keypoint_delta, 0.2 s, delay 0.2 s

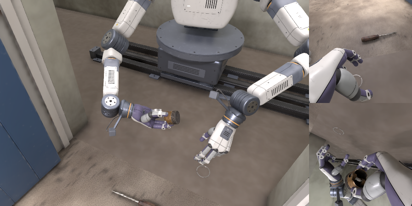R 53 578 556, 89 -38 -24, 43 88 18, 42, tips 15 18 124, 24 74 125, 6 76 126, -10 43 56, -22 41 51. L 171 644 470, -43 88 18, 30 -5 95, 71, tips 15 -3 124, 24 -90 125, 6 -90 125, -10 -40 66, -21 -39 59. Base. Camera 746, 0 67 74, 100 -1 0

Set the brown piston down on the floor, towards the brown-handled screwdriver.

R500500500506512503494486498t502523495i499488498m500489497r500500500l501500500 L512479516442454514456468521t500501500i500500500m500500500r500500500l500500500 B500500500
